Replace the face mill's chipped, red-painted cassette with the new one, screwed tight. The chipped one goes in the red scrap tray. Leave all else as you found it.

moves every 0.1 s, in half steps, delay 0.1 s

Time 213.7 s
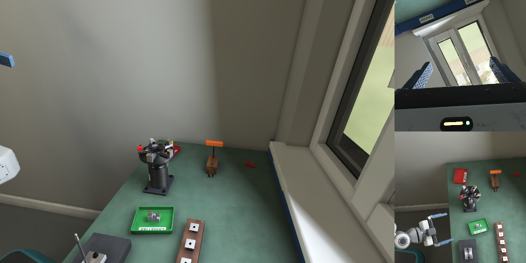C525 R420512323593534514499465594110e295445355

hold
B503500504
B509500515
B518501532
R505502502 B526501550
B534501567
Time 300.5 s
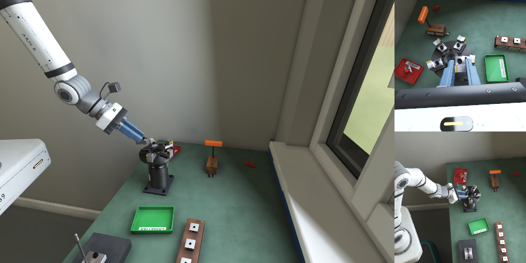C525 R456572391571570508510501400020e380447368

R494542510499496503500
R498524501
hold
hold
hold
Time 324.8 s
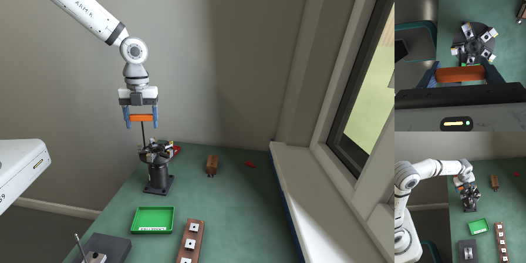C525 R457563393501600500598499518075e387449365

R501500502500390500500
R501500502500390500500
R500500500500398500500
R500500500500436500500
R500500500500476500500
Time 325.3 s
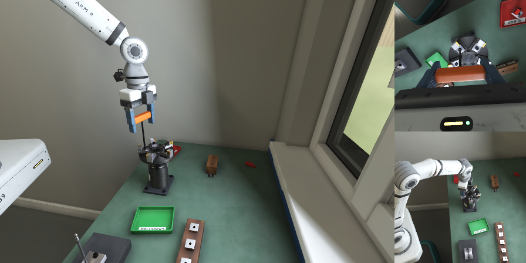C525 R457563393500600500542500591075e387450365

R500498500
hold
R499498498500500500500
R500500500
R500504500
R500508500
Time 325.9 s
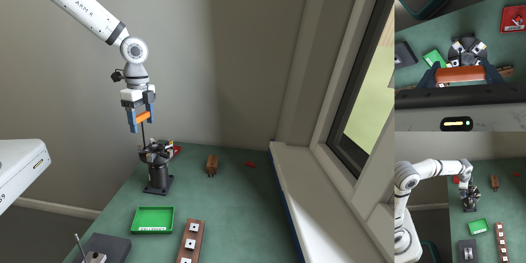C525 R457563393500600500538500592075e387450365

R499510498500504500500
R499506498500514500500
R500502500500540500500
R500500500499576498500
R500500500499600498500
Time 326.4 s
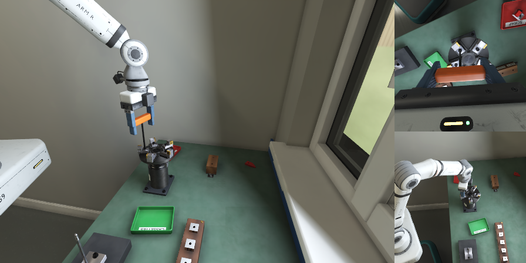C525 R457564393500600500551500586075e388450365

R500500500500606500500
R500500500500608500500
R500500500502610499500
R500500500502610499500
R500500500502608499500
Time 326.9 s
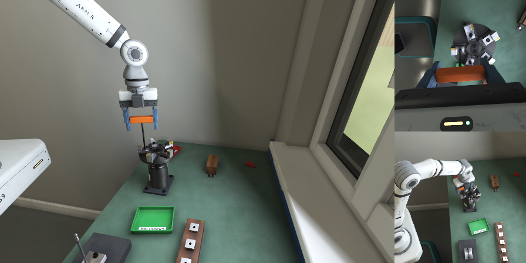C525 R457564393501600499600499507075e388450365

R500500500500608500500
R500500500500610500500
R500500500502610499500
R500500500501608497500
R500500500499608498500
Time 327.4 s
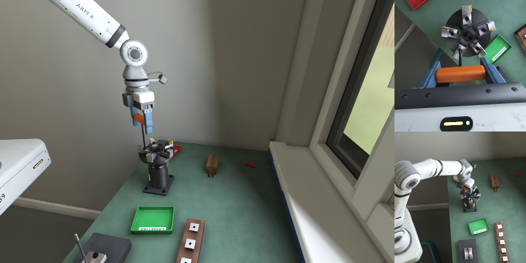C525 R457565393501600500559499420075e387450365

R503500501500610500500
R502500499502610499500
R502500499501608497500
R500500500499608498500
R502500499500610500500
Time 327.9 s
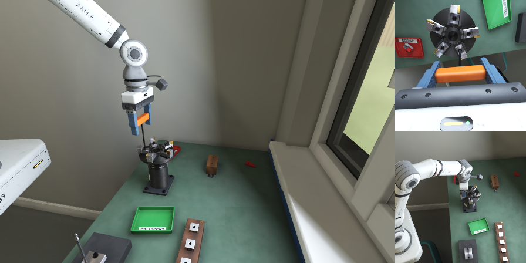C525 R457565393501600500455500411075e388450365

R502500499500610500500
R502500499499608498500
R500500500499608498500
R500500500499610498500
R502500499499610498500
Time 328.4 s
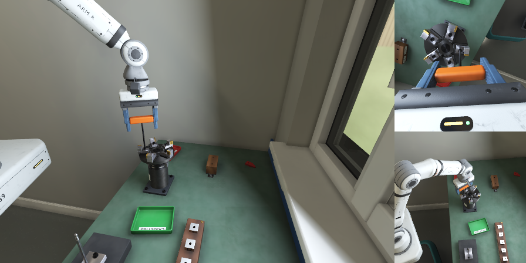C525 R457565393500600499402500481075e388450365

R502500499500608500500
R502500499502608499500
R501500497499610498500
R500496500499582498500
R500490500499530498500
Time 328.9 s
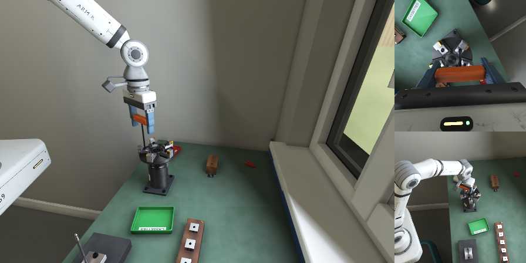C525 R457565393500600500438500578075e388450365

R499488498500474500500
R500492500500426500500
R500498500500400500500
R500500500500392500500
R497498499500392500500
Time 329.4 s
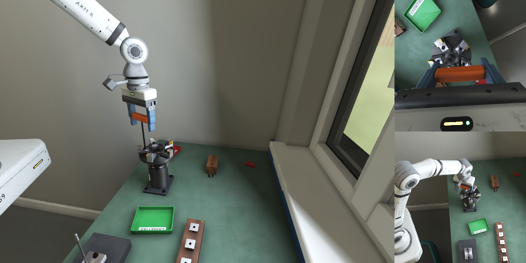C525 R457563393501600500408501540075e387450365

R498498501500390500500
R500500500498390501500
R500500500498392501500
R500500500500392500500
R499498498500390500500
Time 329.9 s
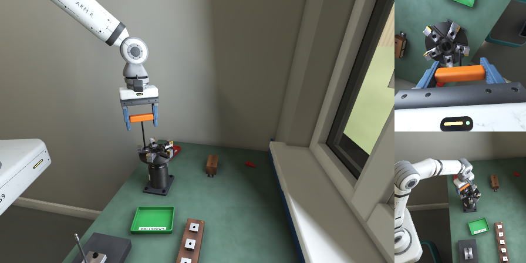C525 R457563393501600499417500444075e387450365

R499498498500390500500
R500500500500390500500
R500500500500390500500
R499500498499390498500
R499500498499392498500
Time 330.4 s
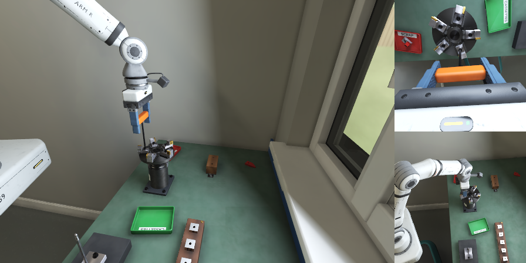C525 R457563393501600500504500400075e386449365

R500498500498392501500
R500498500498390501500
R500500500500390500500
R500500500500390500500
R500498500499390498500
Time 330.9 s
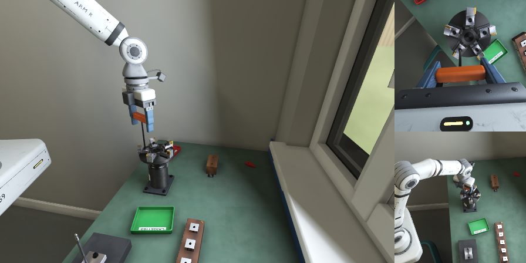C525 R457563393501600500581499442075e387449365

R500500500499390498500
R500500500498392501500
R502500499498392501500
R503500501500390500500
R500498500500390500500
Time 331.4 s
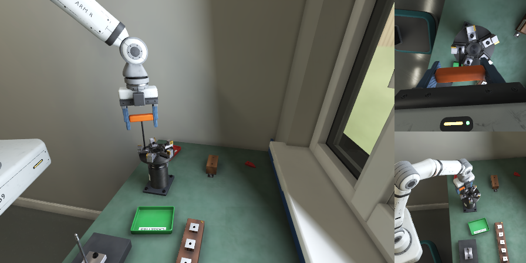C525 R457563393501600500593500538075e387450365

R498498501500390500500
R500500500500414500500
R500500500500458500500
hold
hold
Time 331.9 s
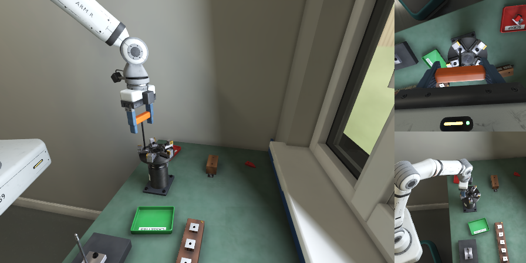C525 R457563393501600500538500593075e387450365

R500500500500500500500
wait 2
R500506500
R500512500
R500510500500508500500
R500504500500524500500
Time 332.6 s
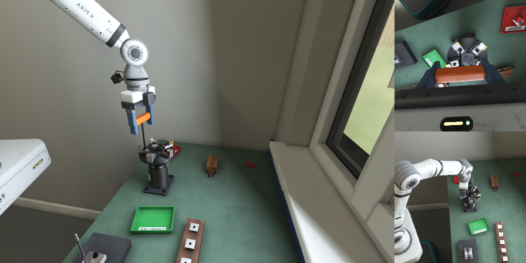C525 R457564393500600500537500593075e388450365

R499502498500558500500
R499502498500590500500
R500502500500606500500
R500502500500610500500
R498502501500610500500
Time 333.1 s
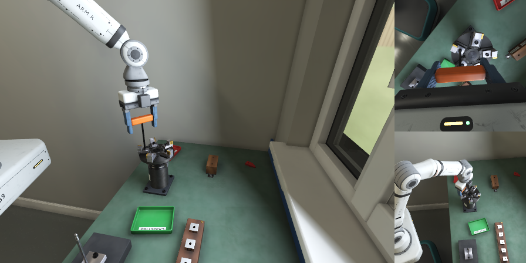C525 R457565393501600500588500547075e388450365

R498502501502610499500
R500502500502610499500
R500502500502610499500
R501502502500610500500
R501502502500610500500
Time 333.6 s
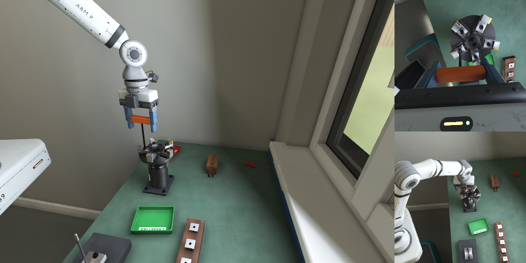C525 R457565393501600500587499450075e388450365

R500502500502610499500
R500502500502608499500
R500502500502608499500
R503502501500610500500
R503502501500610500500
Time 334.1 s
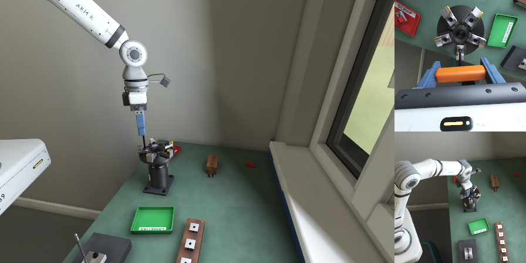C525 R457565393501600500514500401075e387450365

R502502499499608498500
R502502499501608497500
R502502499501610497500
R502502499499610498500
R502502499499610498500
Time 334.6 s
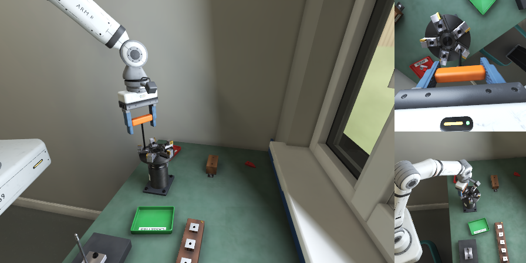C525 R457565393501600500417500444075e388450365

R502502499499610498500
R502502499500608500500
R502502499500608500500
R502502499499610498500
R499502498499610498500
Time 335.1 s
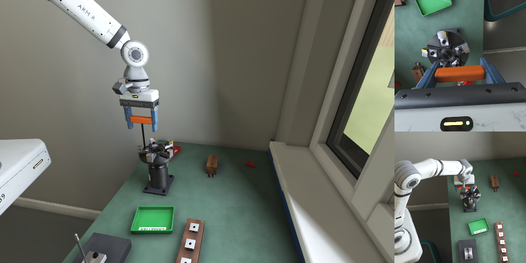C525 R457565393500600499405500530075e388450365

R501500497500600500500
R502494499500556500500
R500488500499504498500
R500488500499448498500
R499494498500410500500
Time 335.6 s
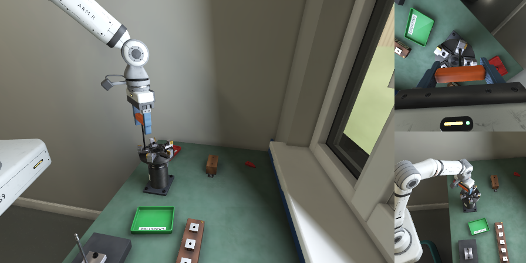C525 R457563393501600499437501577075e387450365

R500500500498394501500
R498500501500392500500
R498500501500390500500
R499500498500390500500
R500500500498392501500
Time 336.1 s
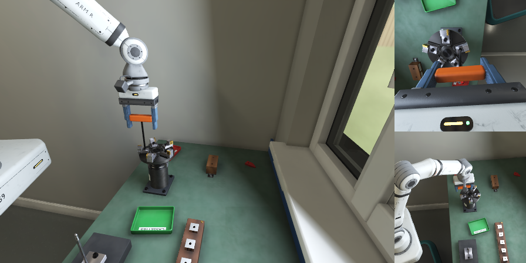C525 R457563393501600499400501501075e387450365

R500498500498392501500
R500498500500390500500
R499500498500390500500
R499500498500390500500
R500500500500390500500
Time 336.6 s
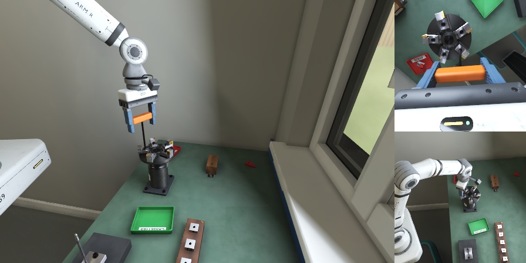C525 R457563393501600499455500411075e387450365

R500500500500392500500
R500500500498392501500
R500498500498390501500
R500498500500390500500
R499500498500390500500
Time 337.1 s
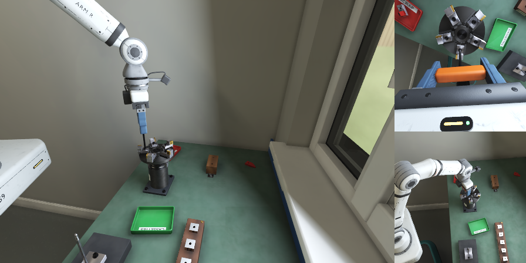C525 R457563393501600499543499410075e387450365

R499500498499390498500
R500500500499390498500
R500498500500390500500
R500498500498392501500
R500500500498392501500
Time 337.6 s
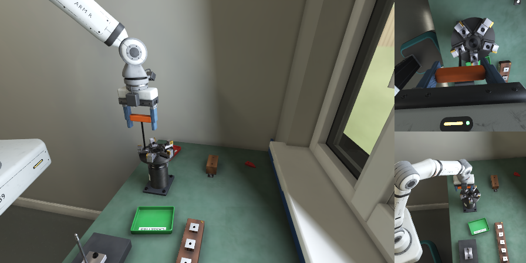C525 R457563393501600500599499489075e387449365

R501500502500390500500
R500500500500390500500
R500500500500390500500
R500500500500398500500
R500498500500436500500
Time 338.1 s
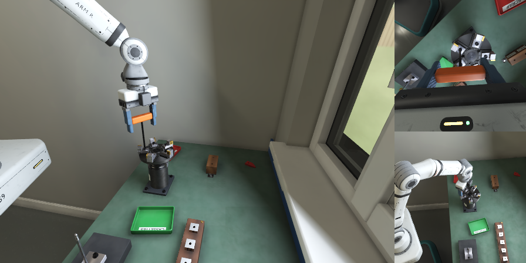C525 R457563393500600500562500578075e387450365

R500498500500476500500
hold
hold
R500506500
R499510498
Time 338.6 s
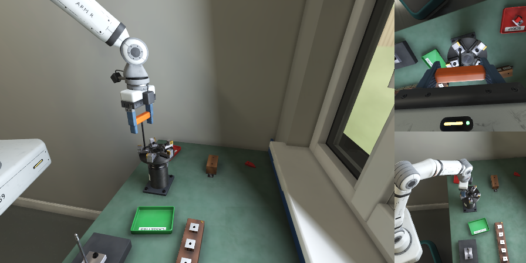C525 R457563393500600500537500593075e387450365

R500510500500510500500
R500504500500524500500
R500500500500556500500
R500500500500590500500
R500500500502606499500
